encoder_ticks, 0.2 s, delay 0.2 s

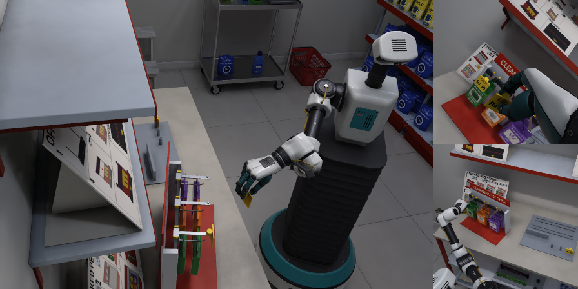R joints 65 5 74 -38 -84 31, 663 -393 319, 28 -33 -90, 59 -68 44, 15, tips 14 31 124, 24 61 125, 6 62 125, -10 43 56, -22 42 51. Torso joints 316. Base. Camera 1526 -368 1226, -75 -12 -65, -24 97 10
2789,2103,2887,1614,1089,2402,15,14,31,124,24,61,125,6,62,125,-10,43,56,-22,42,51,316,0,0,2048

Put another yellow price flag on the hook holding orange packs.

2816,2150,2755,1576,1085,2530,1,16,43,120,23,56,124,7,57,124,-11,43,56,-22,42,51,316,0,0,2048
